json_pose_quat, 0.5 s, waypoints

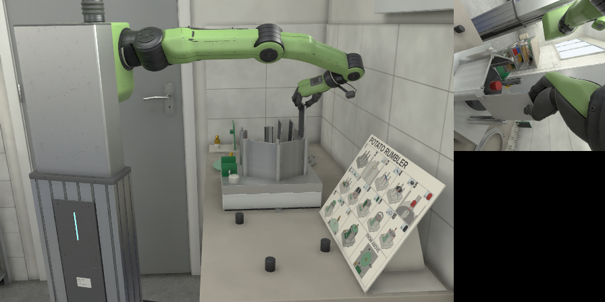R 324 -602 1079, 61 27 -75, -28 95 12, 0, tips 14 40 123, 23 52 125, 6 53 125, -10 43 55. Base. Camera -1105 -669 1360, 93 22 -30, 23 -97 -2
{"arm": {"position": [0.324, -0.602, 1.079], "rotation": [0.339, -0.111, 0.928, 0.104], "gripper": 0.000, "thumb": [0.014, 0.040, 0.123], "index": [0.023, 0.052, 0.125], "middle": [0.006, 0.053, 0.125], "ring": [-0.010, 0.043, 0.055]}, "base": [0.000, 0.000, 0.000]}

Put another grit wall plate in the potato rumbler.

{"arm": {"position": [0.324, -0.603, 1.021], "thumb": [0.023, 0.088, 0.088], "index": [0.016, 0.025, 0.109], "middle": [0.003, 0.024, 0.103], "ring": [-0.010, 0.042, 0.056]}}
